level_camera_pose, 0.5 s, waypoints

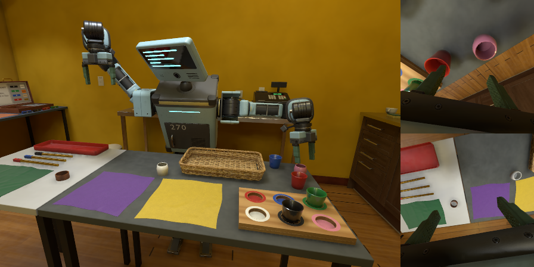R -445 29 923, 0 100 0, 99 0 -13, 110. L 452 333 797, 11 97 -21, 90 -1 44, 80. Base. Camera 435, 0 27 96, 100 -1 0
R389507481500600500599500487110 L613583449511597479590499544080 B500500500

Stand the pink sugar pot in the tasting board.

L616590460513596474590500544080
